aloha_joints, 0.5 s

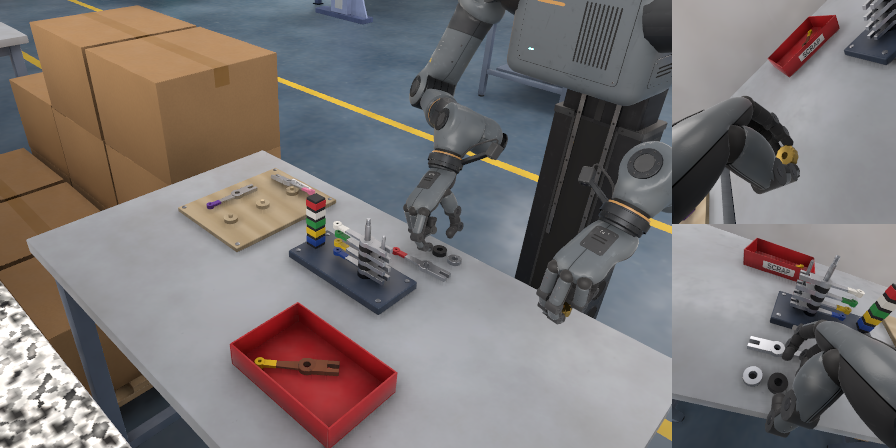R joints 7 25 -54 118 -4 -72 75, 440 12 20, -4 33 -94, 99 -7 -7, 28, tips 17 16 108, 27 77 109, 6 43 74, -13 40 67. L joints 78 95 -122 131 9 -36 99, 475 279 76, 1 0 -100, -100 4 -1, 21, tips 17 -27 123, 25 -65 124, 6 -64 125, -14 -42 56. Torso joints 690. Base. Camera 1130 561 619, -53 -65 -55, -78 62 2
[1.358, 1.662, -2.128, 2.288, 0.163, -0.622, 1.733, 0.22, 0.017, -0.027, 0.123, 0.025, -0.065, 0.124, 0.006, -0.064, 0.125, -0.014, -0.042, 0.056, 0.122, 0.443, -0.944, 2.066, -0.066, -1.259, 1.301, 0.29, 0.017, 0.016, 0.108, 0.027, 0.077, 0.109, 0.006, 0.043, 0.074, -0.013, 0.040, 0.067, 0.690, 0.000, 0.000, 0.000]

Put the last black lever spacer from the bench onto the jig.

[1.358, 1.662, -2.128, 2.288, 0.164, -0.622, 1.733, 0.07, 0.018, -0.043, 0.119, 0.025, -0.057, 0.123, 0.005, -0.056, 0.122, -0.013, -0.042, 0.056, 0.104, 0.440, -0.956, 2.018, -0.091, -1.203, 1.312, 0.20, 0.017, 0.021, 0.108, 0.025, 0.069, 0.109, 0.006, 0.043, 0.074, -0.013, 0.040, 0.067, 0.690, 0.000, 0.000, 0.000]
